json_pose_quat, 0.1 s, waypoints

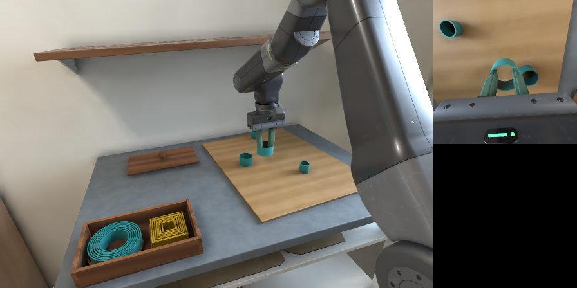R 614 -38 79, 0 -1 -100, -1 100 -1, 27. Base. Camera -43 304 437, 88 -23 -42, -28 -96 -5
{"arm": {"position": [0.614, -0.038, 0.079], "rotation": [0.000, 0.006, -1.000, 0.004], "gripper": 0.027}, "base": [0.000, 0.000, 0.000]}

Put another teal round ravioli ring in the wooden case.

{"arm": {"position": [0.591, 0.011, 0.079], "rotation": [0.001, 0.007, -1.000, 0.001], "gripper": 0.030}, "base": [0.000, 0.000, 0.001]}
